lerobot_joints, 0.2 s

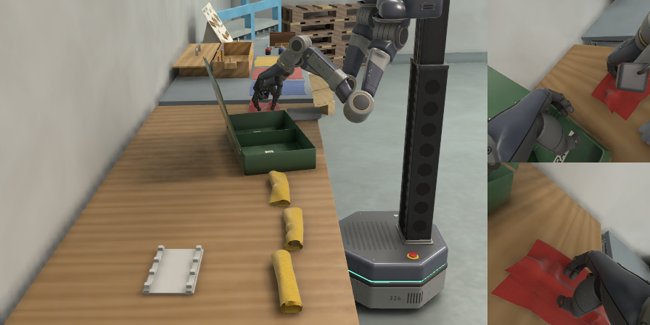R joints -31 32 -4 85 -20 -86 33, 534 19 867, 2 0 -100, 100 -5 2, 38, tips 15 21 125, 24 74 126, 6 74 126, -10 40 66, -22 39 59. L joints 50 48 -55 108 42 -88 10, 515 206 965, 5 -2 -100, -95 30 -5, 39, tips 15 -20 124, 24 -74 126, 6 -74 125, -10 -40 66, -21 -39 60. Torso joints 564. Base. Camera 478 2236 1542, 6 -92 -38, -100 -5 -4
{"right_j1.pos": -30.6, "right_j2.pos": 31.7, "right_j3.pos": -3.7, "right_j4.pos": 85.4, "right_j5.pos": -20.0, "right_j6.pos": -85.5, "right_j7.pos": 33.2, "right_grip.pos": 40, "right_thumb_x.pos": 15.0, "right_thumb_y.pos": 20.8, "right_thumb_z.pos": 124.6, "right_index_x.pos": 23.9, "right_index_y.pos": 73.7, "right_index_z.pos": 125.7, "right_middle_x.pos": 6.4, "right_middle_y.pos": 74.0, "right_middle_z.pos": 125.7, "right_ring_x.pos": -9.7, "right_ring_y.pos": 40.2, "right_ring_z.pos": 65.9, "right_little_x.pos": -21.6, "right_little_y.pos": 39.2, "right_little_z.pos": 59.5, "left_j1.pos": 49.8, "left_j2.pos": 47.8, "left_j3.pos": -55.2, "left_j4.pos": 107.5, "left_j5.pos": 42.0, "left_j6.pos": -87.8, "left_j7.pos": 9.9, "left_grip.pos": 41, "left_thumb_x.pos": 14.7, "left_thumb_y.pos": -20.0, "left_thumb_z.pos": 124.2, "left_index_x.pos": 23.8, "left_index_y.pos": -74.0, "left_index_z.pos": 125.6, "left_middle_x.pos": 6.2, "left_middle_y.pos": -74.2, "left_middle_z.pos": 125.0, "left_ring_x.pos": -9.5, "left_ring_y.pos": -40.1, "left_ring_z.pos": 66.3, "left_little_x.pos": -21.4, "left_little_y.pos": -39.1, "left_little_z.pos": 59.7, "t1.pos": 564.2, "forward.pos": 0.0, "left.pos": 0.0, "turn_left.pos": 0.0}

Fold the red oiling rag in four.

{"right_j1.pos": -29.8, "right_j2.pos": 32.2, "right_j3.pos": -3.7, "right_j4.pos": 87.3, "right_j5.pos": -19.7, "right_j6.pos": -86.9, "right_j7.pos": 31.2, "right_grip.pos": 47, "right_thumb_x.pos": 15.1, "right_thumb_y.pos": 16.7, "right_thumb_z.pos": 124.5, "right_index_x.pos": 24.0, "right_index_y.pos": 77.2, "right_index_z.pos": 125.2, "right_middle_x.pos": 6.4, "right_middle_y.pos": 76.5, "right_middle_z.pos": 125.7, "right_ring_x.pos": -9.7, "right_ring_y.pos": 40.2, "right_ring_z.pos": 65.9, "right_little_x.pos": -21.5, "right_little_y.pos": 39.4, "right_little_z.pos": 59.6, "left_j1.pos": 47.0, "left_j2.pos": 47.5, "left_j3.pos": -56.0, "left_j4.pos": 107.6, "left_j5.pos": 38.7, "left_j6.pos": -87.8, "left_j7.pos": 13.8, "left_grip.pos": 28, "left_thumb_x.pos": 15.7, "left_thumb_y.pos": -31.0, "left_thumb_z.pos": 122.2, "left_index_x.pos": 22.8, "left_index_y.pos": -68.0, "left_index_z.pos": 124.6, "left_middle_x.pos": 6.2, "left_middle_y.pos": -69.2, "left_middle_z.pos": 124.0, "left_ring_x.pos": -9.5, "left_ring_y.pos": -40.1, "left_ring_z.pos": 64.3, "left_little_x.pos": -21.4, "left_little_y.pos": -39.1, "left_little_z.pos": 57.7, "t1.pos": 564.2, "forward.pos": 0.1, "left.pos": 0.0, "turn_left.pos": 0.0}
